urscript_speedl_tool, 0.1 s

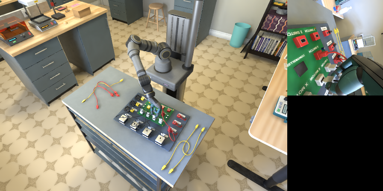R 23 844 622, -22 90 -37, 83 -2 -56, 6, tips 13 26 104, 13 51 105, 5 38 53. Base. Camera 1758, -4 73 68, 100 5 0

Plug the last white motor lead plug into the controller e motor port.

speedl(in_tool([0.001, 0.001, 0.003, 0.00, 0.00, 0.00]), a=5)
rq_move(255)
set_thumb([0.000, 0.000, 0.000])
set_index([0.000, 0.000, 0.000])
set_middle([0.000, 0.000, 0.000])
set_base([0.000, 0.000, 0.00])
